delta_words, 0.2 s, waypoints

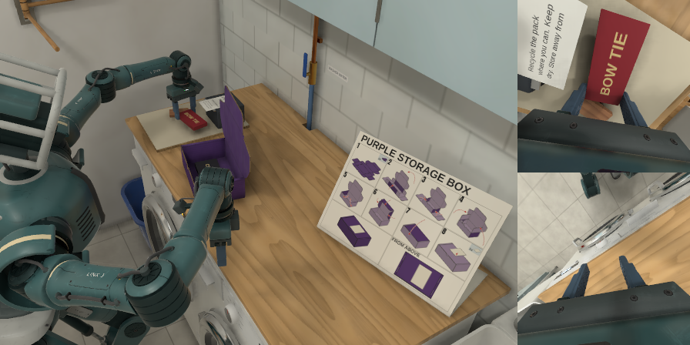R -90 843 789, 0 100 0, -13 0 99, 55. L -275 932 1567, -1 100 0, -78 -1 -62, 58. Base. Camera 980, 0 61 79, 100 0 0

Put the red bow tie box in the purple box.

R near 1 tipright 1 L left 20 up 50 near 10 tipaway 0 close 3 B500500500
